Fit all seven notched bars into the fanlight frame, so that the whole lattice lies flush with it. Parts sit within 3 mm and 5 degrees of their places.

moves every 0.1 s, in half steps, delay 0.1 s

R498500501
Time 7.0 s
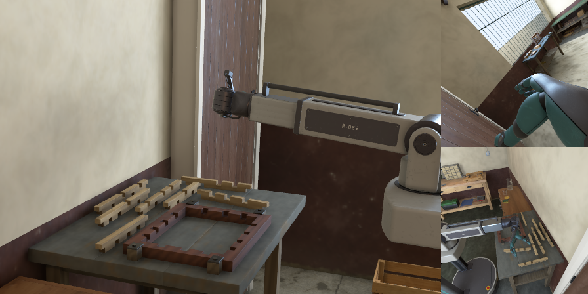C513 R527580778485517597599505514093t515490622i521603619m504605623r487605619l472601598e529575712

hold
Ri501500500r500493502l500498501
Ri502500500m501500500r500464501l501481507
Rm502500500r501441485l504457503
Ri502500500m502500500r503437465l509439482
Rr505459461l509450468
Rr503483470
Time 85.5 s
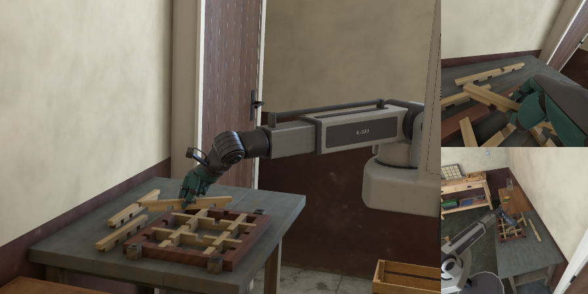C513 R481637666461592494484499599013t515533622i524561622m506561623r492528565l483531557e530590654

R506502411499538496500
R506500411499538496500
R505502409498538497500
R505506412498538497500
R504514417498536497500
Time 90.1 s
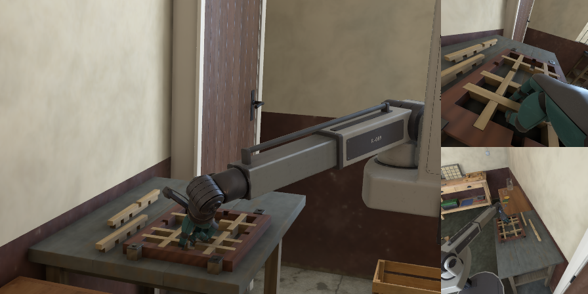C513 R483652632462591515534498594014t515532622i523561623m506561623r492529565l483531557e515604613

Rt500499500i500501500m500501500
Ri500501500m500501500
Rt500499500i500501500r500500499
Rt500496499i500507500m500504499
Rt500497500i500504500
R499492503m500504500r500501502l500500502
R499476503r499501506l500499505
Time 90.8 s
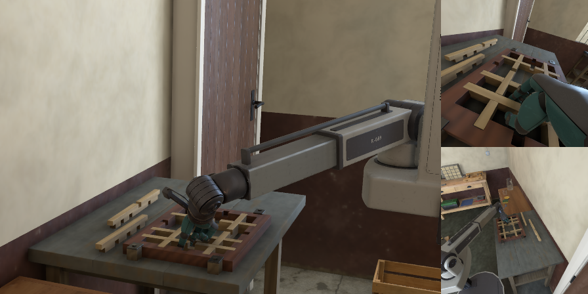C513 R483652632462591515534498594024t515528621i524567623m506566623r493528565l483531557e515604613

R496454508499498498500l499500509
R491430516499492496500i500501500r499502508l499500506
R485428527499484491500t500498500i500503500m500503500
R475450541497476485500t500497500i500504500r500502505l500501502
R469474550495472482500l500502506
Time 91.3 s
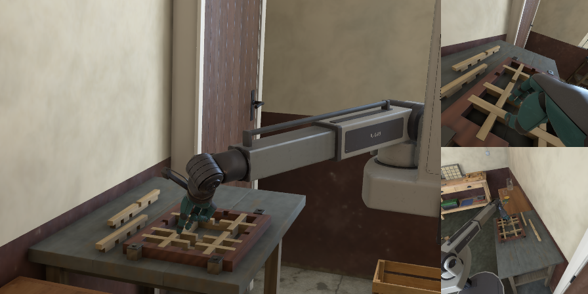C513 R481638636466593511525498597027t515527622i524568623m506569623r492530575l482531565e514590620

R469488550496470481500
R469496550499470481500r500500501
R469500550499470481500
R469500550499468481500
R466498550502468482500
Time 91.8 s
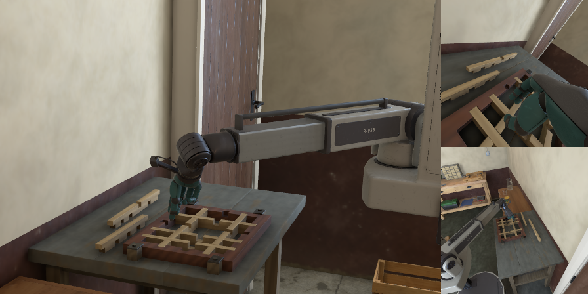C513 R474636648481598502500498600031t515524622i524571623m506570623r492531578l482532570e509586633

R466498550503470483500
R468498549505470482500
R470498548505470482500
R470500548505470482500
R470500548507470483500
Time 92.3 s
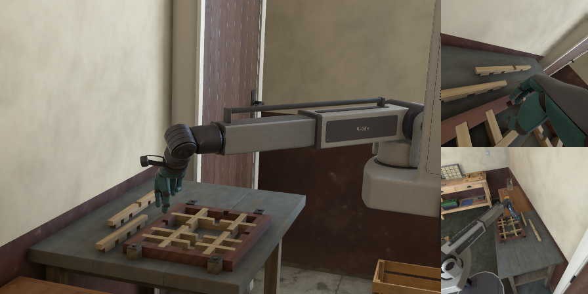C513 R466636661499600501470498595031t515524622i524571623m506570623r492531578l482532570e501585646

R468500549507470483500
R470500548509468484500
R471500547510470483500
R470500545511470485500
R469500546513470486500
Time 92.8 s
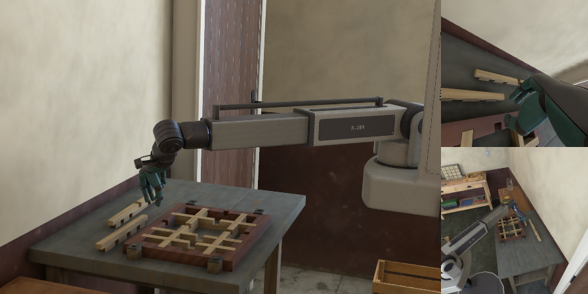C513 R459636674515598511444499583031t515524622i524571623m506570623r492531578l482532570e493585657

R471500547513470486500
R471500547513468486500
R471500547515470487500
R473500545516470489500
R471502547516468491500
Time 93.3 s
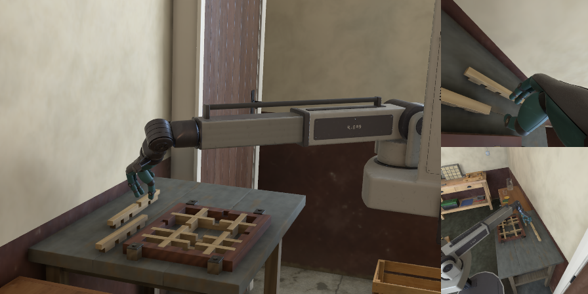C513 R450636688523592531420500561031t515524622i524571623m506570623r492531578l482532570e487587667

R473502545516468491500
R475506544518470490500
R475516544517472493500
R478524539514476495500
R487530526511484498500
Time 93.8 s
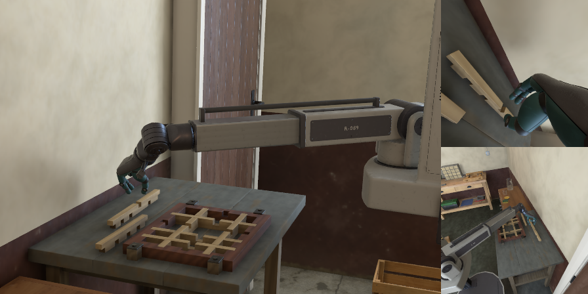C513 R443638700519584551407500536031t515524622i524571623m506570623r492531578l482532570e485593675

R495526513504492499500
R497514507
hold
hold
hold
hold
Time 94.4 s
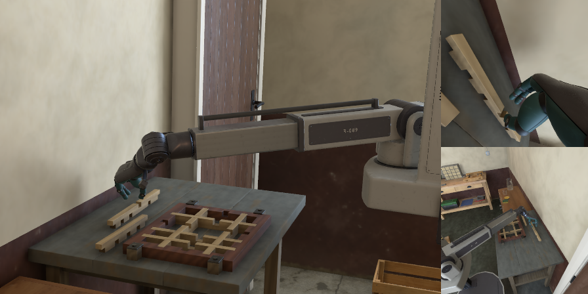C513 R442642703517582554405500531031t515524622i524571623m506570623r492531578l482532570e485596676

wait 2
R500508500502498499500
R500516500
R501528502
R501538502t500502500i500499500m500498500
R501536502t500505500i500496500m500494500
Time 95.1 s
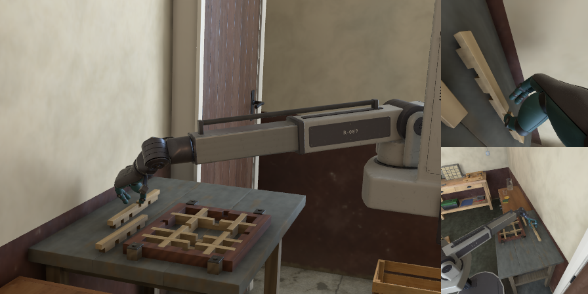C513 R442647703517582555405500530031t515524622i524571623m506570623r492531578l482532570e485599676

R501524502
R499514503t500505500i500495500m500494500
R499506503t500504500i500495500m500494500
R499502503t500504500i500495500m500494500
Rt500504500i500495499m500499499
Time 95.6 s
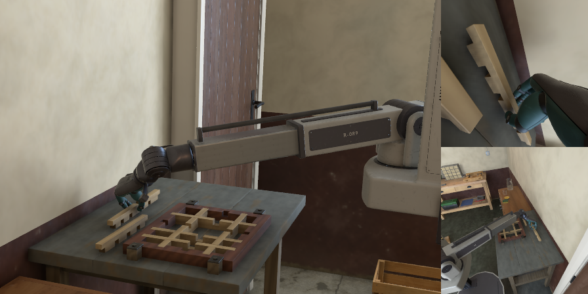C513 R442652703517582555404500530017t515531622i524563623m506562624r492531578l482532570e485605676

Rt500499500i500495499m500500499
Rt500501500i500501500m500498499
Rt501507498i499498500m500494499r500500499l501500500
Rt502515495i499496499m499491497r500499496l501499497
R501498502t502518493i498492498m499490496
R501484502r500499496l502499496
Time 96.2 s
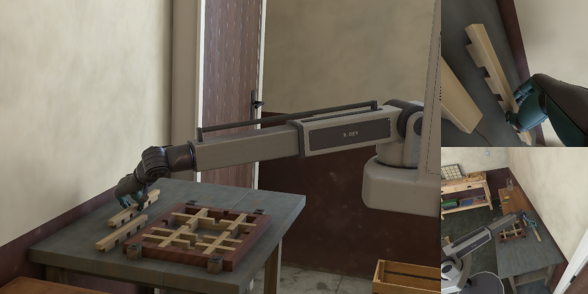C513 R442652703517582555405500530014t515532622i524561623m507561623r492531577l482532569e485605676

R500464500m500490496r500499496l502500496
R508438494t501516494i499492498r500499496l502500496
R519424485r500499496l501499496
R544442462r500499496l500499496
R567474442503500501500
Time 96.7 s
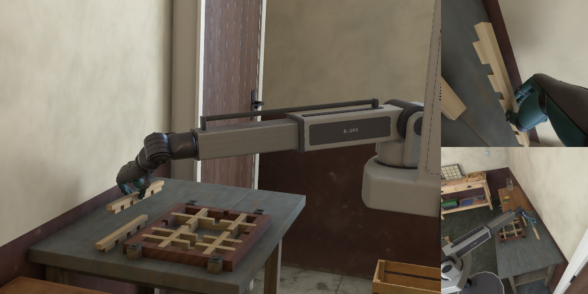C513 R445638700517582555404500530013t515533622i523561623m507561623r492529571l484531562e490592672

R579492431r500499496l500500497
R579498428502502499500r500499496l501500497
R579500428
R578500429501502497500r500500496l500501498
R579500431
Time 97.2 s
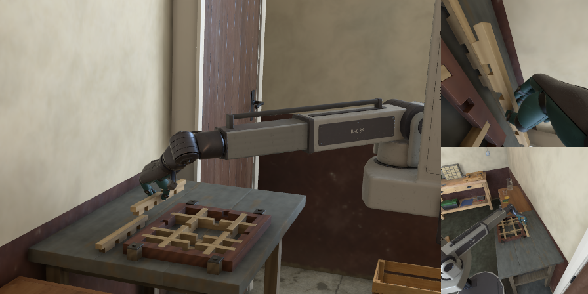C513 R464637682517581556405499530013t515533622i523561623m507561623r492528567l484530558e506592659

R580502430502502499500
R579502431
R578502429501502497500
R576506430
R567514439501502497500
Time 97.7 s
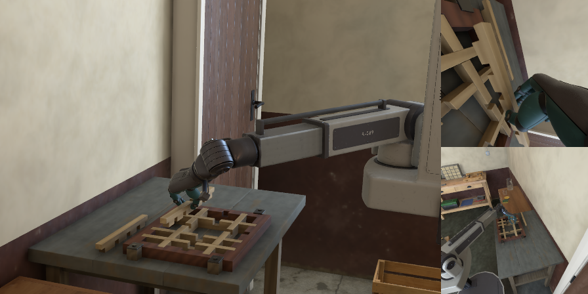C513 R488637661518580557405499531013t515533622i523561623m507561623r492528564l483531556e529592639

R546522458
R524528479499502498500t500515494i499493498m499489495r500501498
R507520493
hold
hold
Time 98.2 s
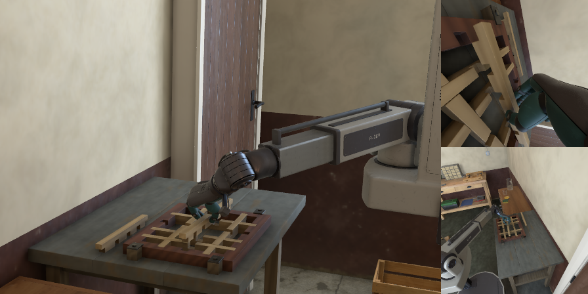C513 R496642653519580557405499532013t515533622i523561622m507560623r492529564l483531556e534596634

hold
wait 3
R498504504503496501500
R496510505503494501500
R498512504
R498510504
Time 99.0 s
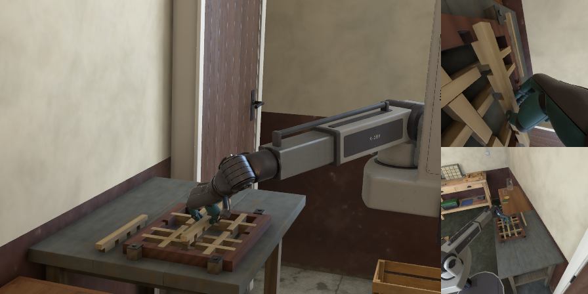C513 R496643653517579558404499530013t515532622i523561622m507560623r492529563l483531556e535598634

R498512501
R498516501
R499516503
R499514503
R498512501
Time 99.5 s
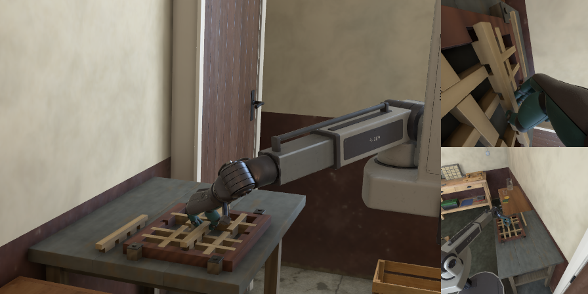C513 R496647653517579558404499530013t515532622i523561622m507560623r492529563l483531556e535602634

R498510501
hold
hold
hold
hold
hold
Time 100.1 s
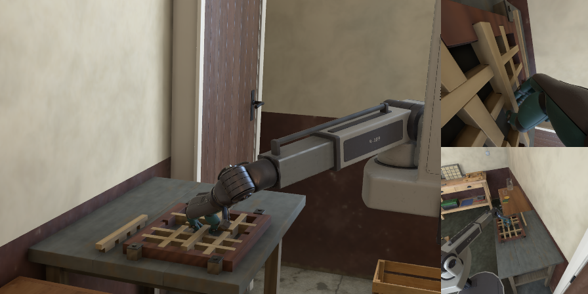C513 R496649653517579558404499530013t515532622i523561622m507560623r492529563l483531556e534603634

hold
Rt500515495i500494499m499489495
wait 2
R499502503
R499506503
R499508503
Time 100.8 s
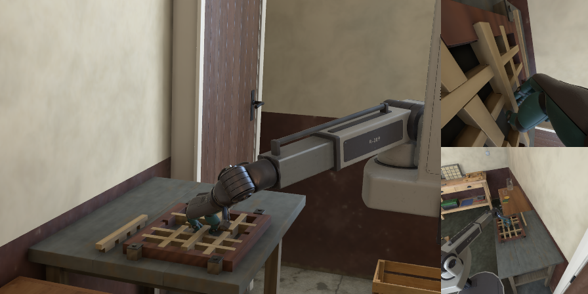C513 R496650653517579558404499530013t515532622i524560622m507560623r492529563l483531556e534603634

R499508503
R498510501
R498510501
R499508503
R499502503500498500500
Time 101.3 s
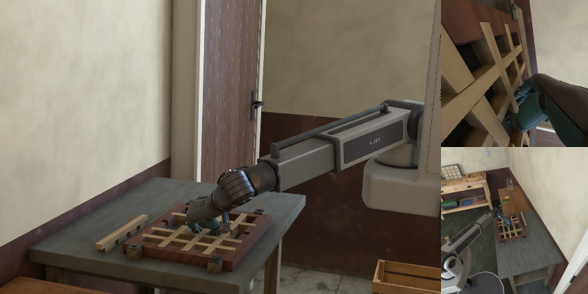C513 R496652653517579558405499530013t515532622i524560622m507560623r492529563l483531556e534605634

R499502503
R499500503500500500500
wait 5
R499500506t500508498i499498500m499494498
R499498506t499500500i500499500m500499500r500501500
Rt500499500i500501500m500501500r500500499
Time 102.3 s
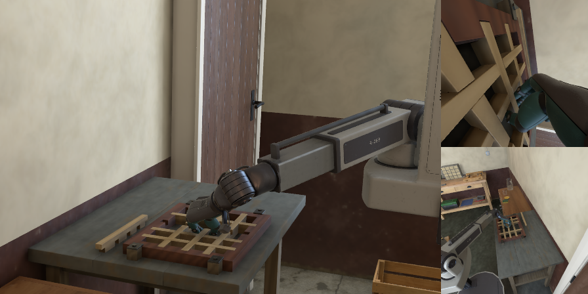C513 R496652653517579559404499529014t515532622i524561622m507560623r492529563l483531556e535606634

Rr500499500
Rt500500499i500501500m500501499r500499500
Rt500500499i500502500m500502499r500500501l500500501
R498500501t500496500i500506501m500506500
Rt500495500i500506500r499501505l500500506
R498488501t500496500r499501505l500500509
R499472503t501500500m499502500r499500507l500501510
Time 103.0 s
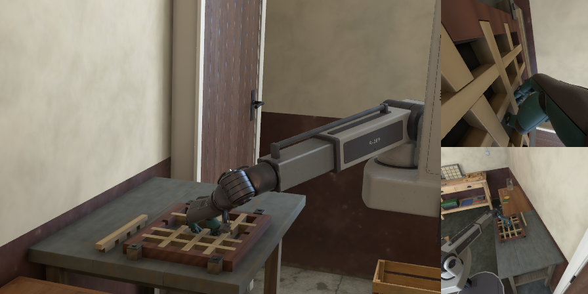C513 R496652653517579559404499529026t515526622i524567623m507567623r492529567l483531559e535605634

R494448502496500501500t500502500i499500499r499501508l500501505
R484422501491500501500m499500500r499502506l500501504
R465430502482502505500t500498500i500503499m500503500r500501503
R445458501472502509500r500501502l500501502
R434482499466502511500l500501502
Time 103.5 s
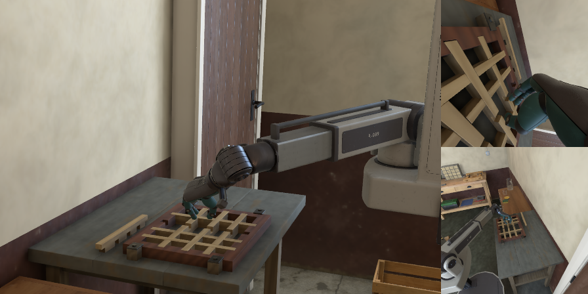C513 R490637653515585550405499530028t515526622i524569623m506569623r491531577l482532567e530589638

R431492499464502511500l500500503
R431496499464502511500l500500503
R432498501463502513500l500500501
R432498501463502513500l500500501
R432498501462500512500
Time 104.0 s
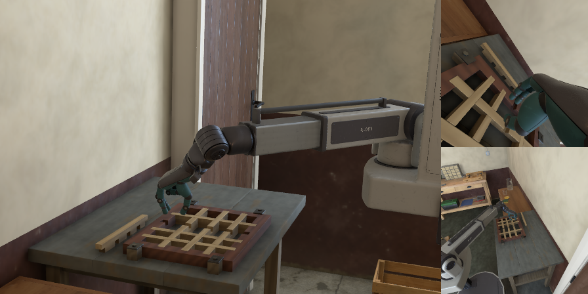C513 R472635651506598519405500532031t515525622i524571623m506571623r491531578l482532570e517584649

R431500499463500513500
R432500501463502513500
R432500501463502513500
R434500499463502513500
R432506501463502513500
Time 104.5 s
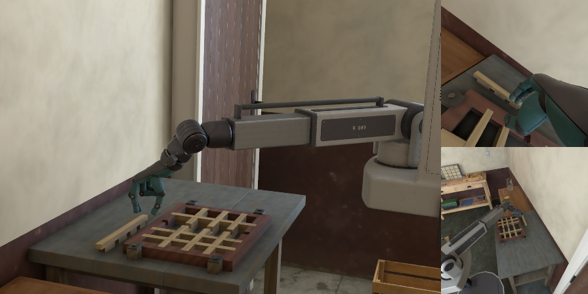C513 R453635649495599486406500533031t515525622i524571623m506571623r491531578l482532570e505586661

R435512501463502513500
R451522500471502510500
R470532502483502507500
R487526502492500506500
R497514502497500502500
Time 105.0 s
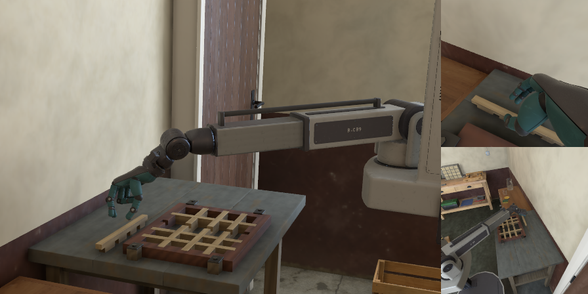C513 R440639648487592463406501535031t515525622i524571623m506571623r491531578l482532570e498592668

hold
hold
hold
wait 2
R499506503
R498518501
